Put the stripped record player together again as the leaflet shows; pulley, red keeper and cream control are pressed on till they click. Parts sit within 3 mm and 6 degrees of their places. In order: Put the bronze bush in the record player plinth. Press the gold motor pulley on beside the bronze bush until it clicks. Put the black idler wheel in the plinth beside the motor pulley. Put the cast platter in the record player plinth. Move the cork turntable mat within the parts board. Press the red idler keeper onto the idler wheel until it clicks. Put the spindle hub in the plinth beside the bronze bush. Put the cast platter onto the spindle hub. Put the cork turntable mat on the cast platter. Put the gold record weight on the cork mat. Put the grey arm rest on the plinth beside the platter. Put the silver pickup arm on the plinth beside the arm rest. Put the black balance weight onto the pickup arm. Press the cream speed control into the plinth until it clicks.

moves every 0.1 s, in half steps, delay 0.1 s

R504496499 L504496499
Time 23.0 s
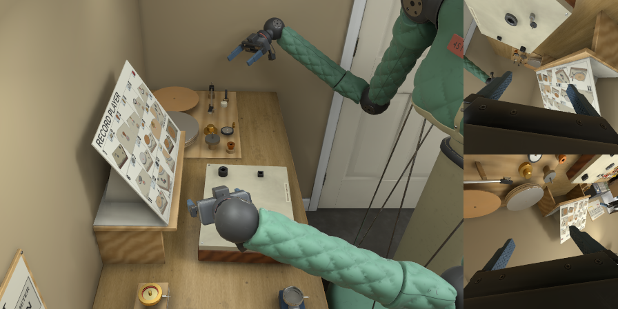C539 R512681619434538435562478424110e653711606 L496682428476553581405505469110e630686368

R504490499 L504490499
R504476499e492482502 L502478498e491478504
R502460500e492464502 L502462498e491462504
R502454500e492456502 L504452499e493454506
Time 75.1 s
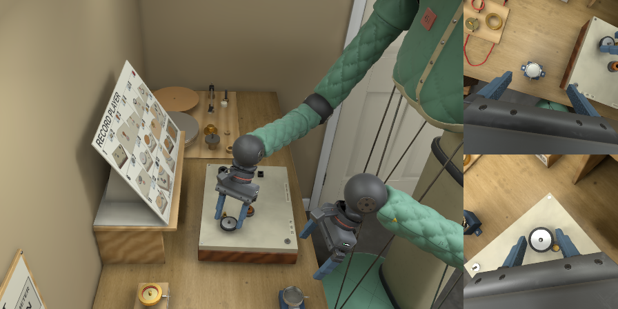C539 R506721446478588459412500547059e587702571 L555703402459591494486500599110e693695380

R488478591504508498500
R485490611503508496500
R483496616501508497500
R481498612504508498500
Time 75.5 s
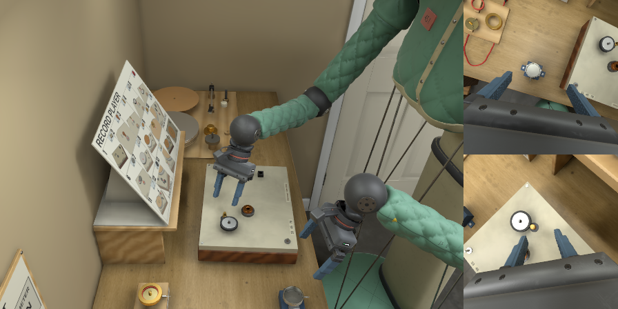C539 R502718468477589461415501553054e589701587 L555703402459591494486500599110e693695380

R484500609504508498496
R484498609503510496500e517490566
R483500611503510496500e518490563
R484500609504508498500
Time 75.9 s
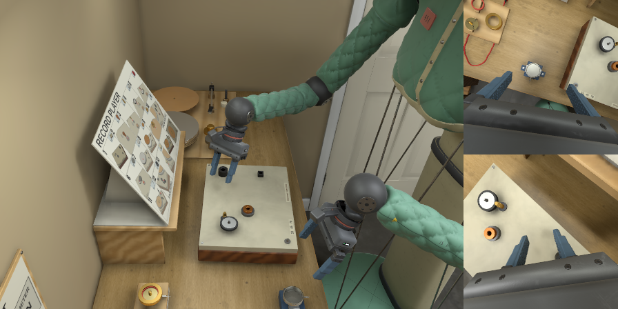C539 R498718492476591465419501558050e593698602 L555703402459591494486500599110e693695380

R483498611504508498500
R483498611503508496500
R484500609503508496495
R484500609504510498500
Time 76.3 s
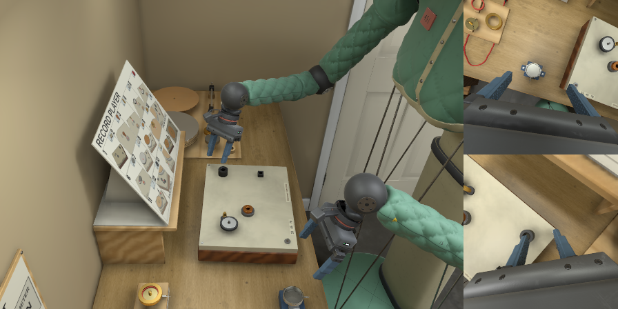C539 R495718514476592468422502563050e596695615 L555703402459591494486500599110e693695380

R483498611504510498500
R484498609503508496500
R484498609503508496500e519476551
R484500613504508498500
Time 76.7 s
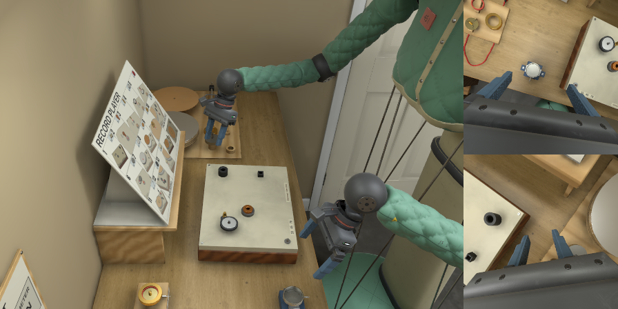C539 R490718538476593472427502568045e600689629 L555703402459591494486500599110e693695380

R486500610504508498496
R482498610504510498500
R483500607503510496500
R485500611503508496500
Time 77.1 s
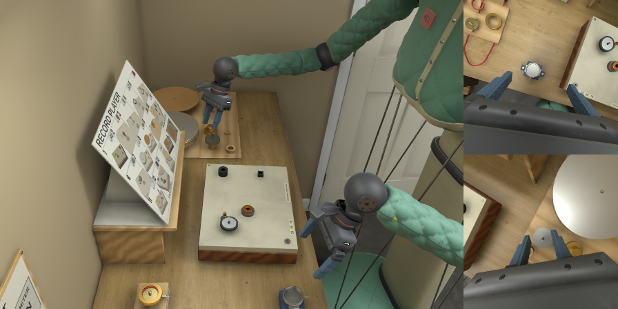C539 R486719565476594475432502573041e606681644 L555703403459591494486500599110e693695380

R485498608504508498500
R487498593504508498500e509478529
R489498576502506499500e506484520
R494496556502504499500
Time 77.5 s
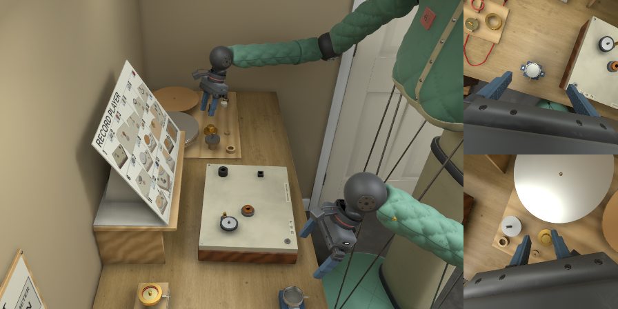C539 R483720585477595478436502577041e609676651 L555703403459591494486500599110e693695380

R496496539502504499500
R500498516
hold
hold
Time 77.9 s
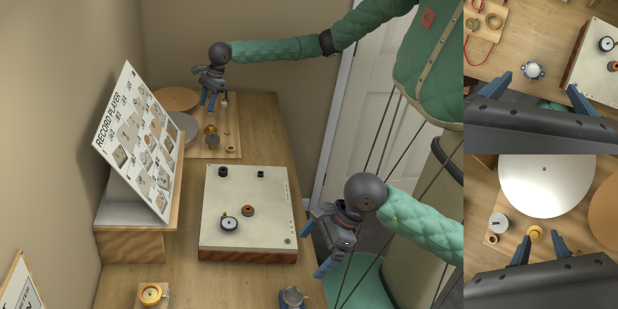C539 R482719592477595479437502578041e610673654 L555703403459591494486500599110e693695380

hold
hold
R503496496
hold
R503496496
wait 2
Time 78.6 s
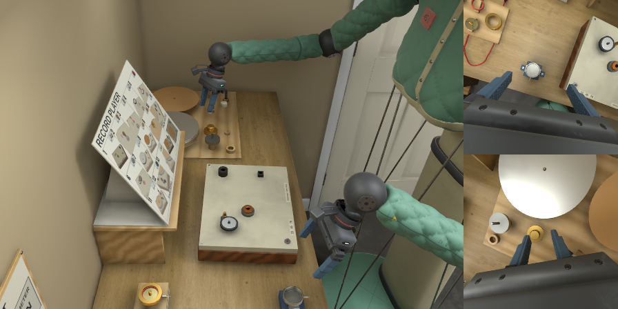C539 R482719592477595479438502578041e610673654 L555703403459591494486500599110e693695380

hold
Re498516483
Re505538463
Re508550448
Re509552441
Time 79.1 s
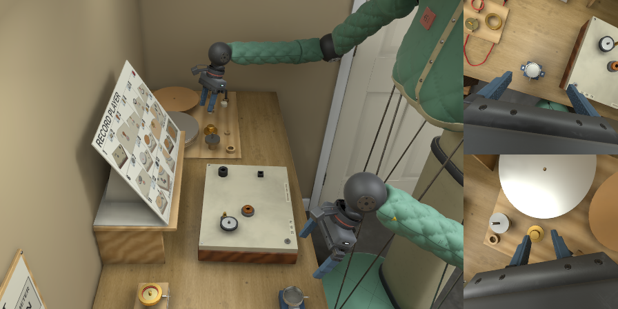C539 R482719592477595479437502578041e611677651 L555703403459591494486500599110e693695380

Re507550437
Re506548435
Re503546435
Re502544433
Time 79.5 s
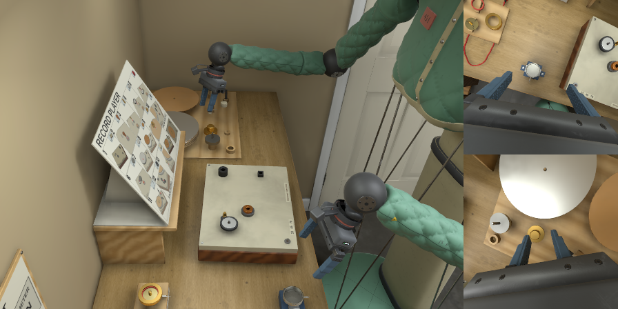C539 R482719591477595479437502578041e614688638 L555703403459591494486500599110e693695380

Re500542432
Re497538431
Re495536428
Re494532426
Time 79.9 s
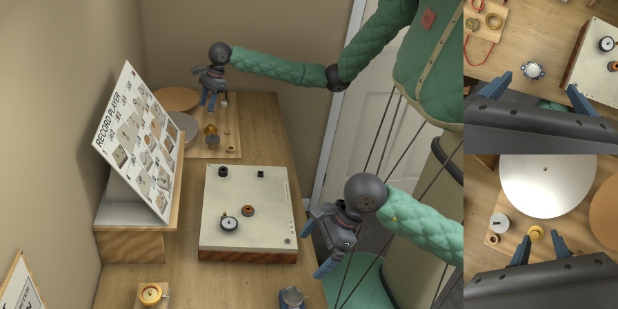C539 R482719591477595479437502578041e616699620 L555703403459591494486500599110e693695380

Re492530427
Re491526425
Re491520441
hold
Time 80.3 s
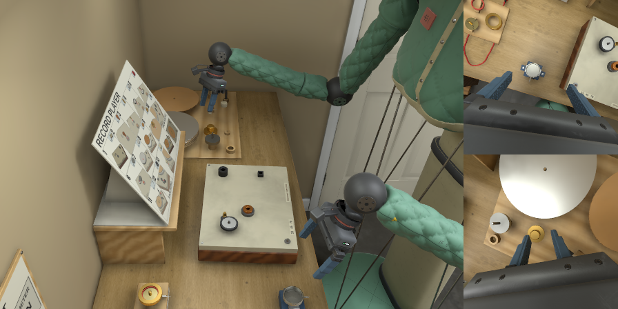C539 R482719591477595479437502578041e615704608 L555703402459591494486500599110e693695380

hold
hold
hold
R501498515500502500496
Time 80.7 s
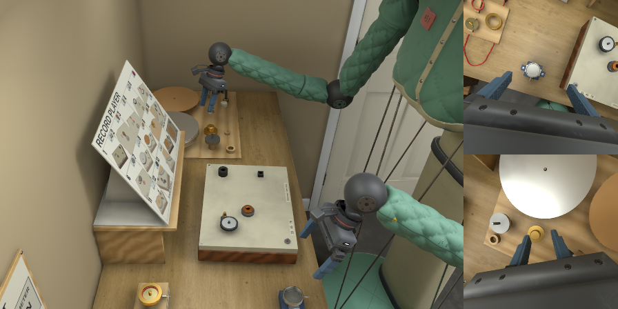C539 R482719591477595479437502578041e615705604 L555703402459591494486500599110e693695380

R496498531
R494498551502504499500
R491498571504506498500e483486523
R488498591504506498500e479484529
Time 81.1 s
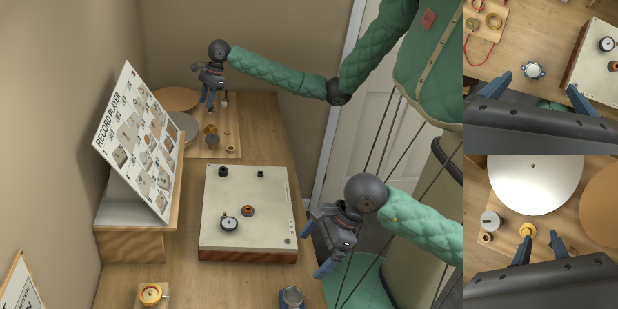C539 R480719602477596481440501580037e614703609 L555703402459591494486500599110e693695380

R484498606502508499500e475478538
R485498611501510497500e475476543
R485498608503508496495e474474541
R484500606504508498500e472472540
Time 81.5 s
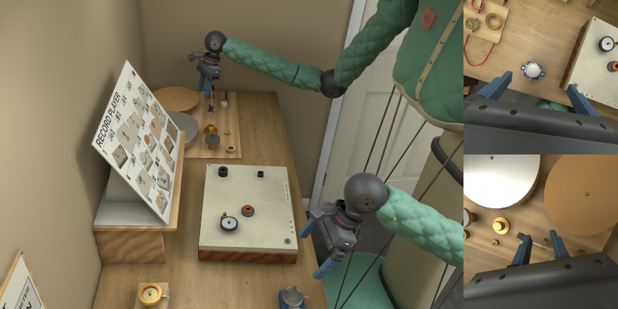C539 R477720623478596483444502583037e611700616 L555703403459591494486500599110e693695380

R484504609505510497500e472472540
R489524597505510497500e475476529
R490540583504510498500
R494548553504508498500
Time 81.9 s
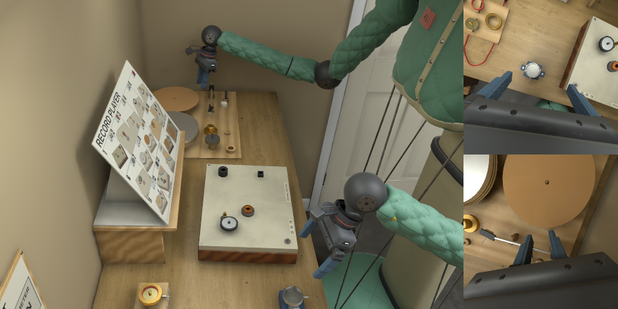C539 R473726648479597487451501587032e605693625 L555703403459591494486500599110e693695380

R498548526504506498500
R501536506502504499500
R502518499503504501500
R504506498
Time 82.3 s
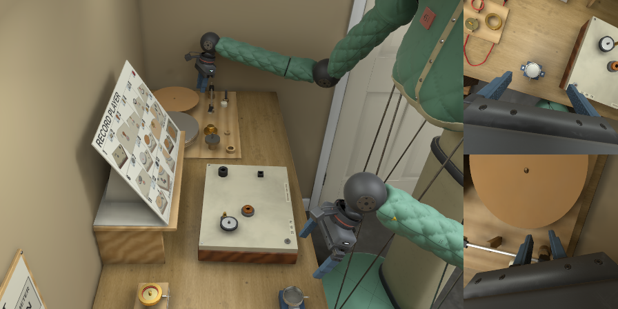C539 R472734651480597490454500589032e605693625 L555703403459591494486500599110e693695380

R504500498500500500500
hold
hold
R499510498
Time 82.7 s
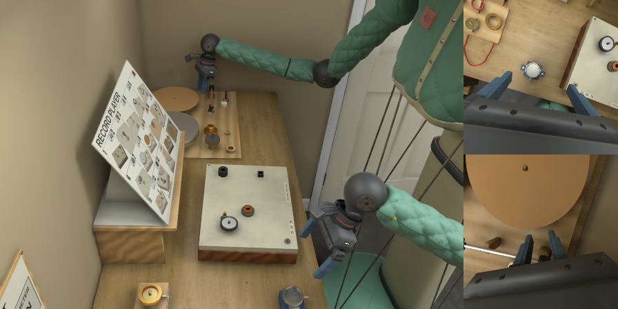C539 R473735651480597490454500589032e605693625 L555703403459591494486500599110e693695380

R498524496
R493520492
R486508491
R483500489
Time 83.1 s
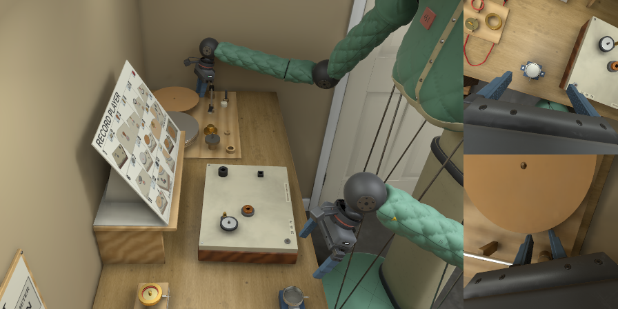C539 R470739650480597490454500589032e603693623 L555703403459591494486500599110e693695380

R482496487
R476496486
R475496484
R482496487
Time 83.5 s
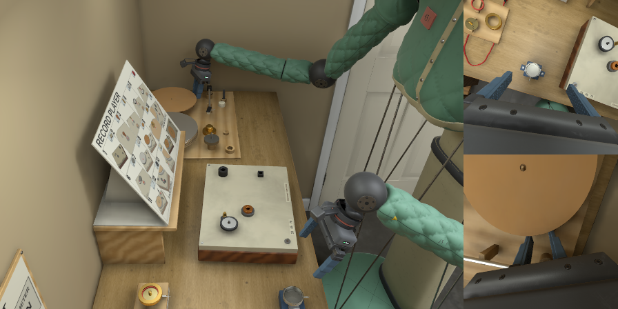C539 R466740648481598490454500589032e599692622 L555703403459591494486500599110e693695380

R488494491
R493494495
R494492494499500503500
R499486498498500508500
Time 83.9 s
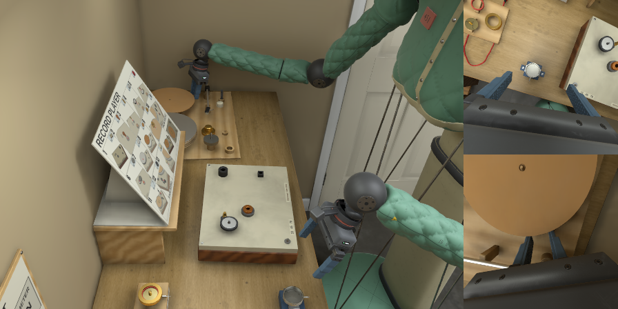C539 R466740648481598490454500589032e598692622 L555703403459591494486500599110e693695380

R504478500494502514500
R507468501490502519500
R510462501489500522500
R510466501490500519500e520516487
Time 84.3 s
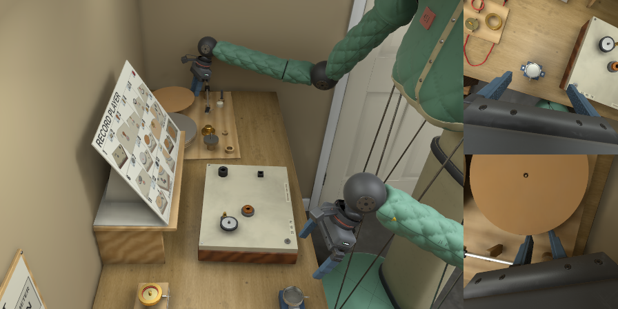C539 R466735648471594485454500589032e602694622 L554703403459591494485500599110e693695380

R507472501491500516500
R505480502493500513500
R503482501496500509500
R504488498498500505500
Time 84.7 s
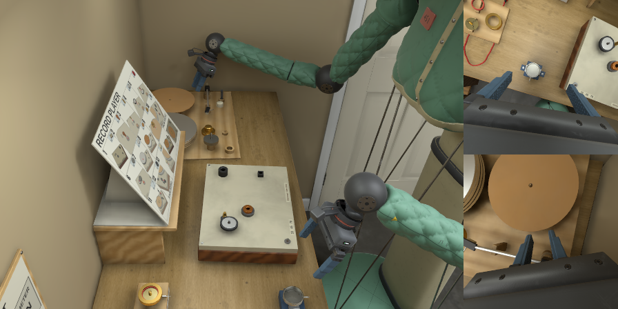C539 R467730649460589479454500589032e608697620 L555703403459591494486500599110e693695380

R504492498499500503500
hold
hold
hold
R497482486500510496511 L487502523500504500500
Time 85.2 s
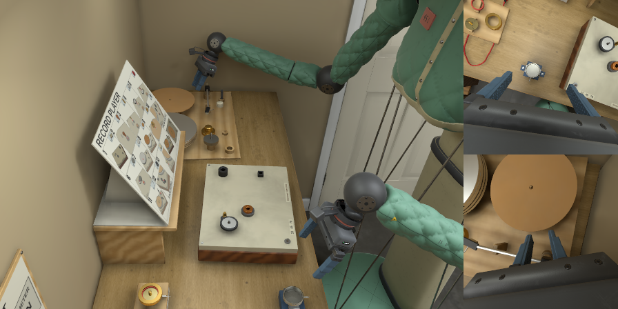C539 R467729649458588479454500589032e608697620 L555703403459591494486500599110e693695380

R487468468498518492522 L468508551497510499500
R471468438498522492500 L452514571497510499500
R461478414499522489529 L446516581500510500500
R456486401499522489500 L443514592500510500500
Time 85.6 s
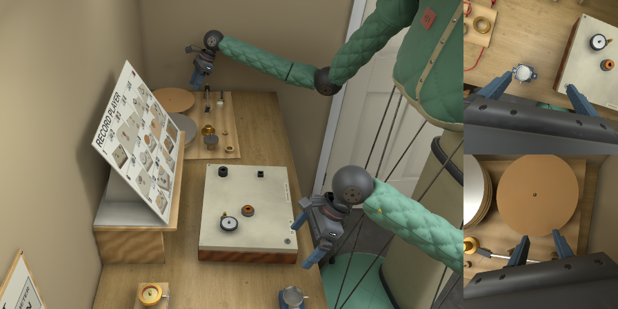C539 R463724639461590483467504594063e602698612 L547706415459591495492501600110e680701385

R457490403499522489512e442502431 L445514591500512500500
R457492403499524489500 L446514590500512500500
R458492400499524489511 L445514591498512501500
R459494402497524490500 L444516589497512499500
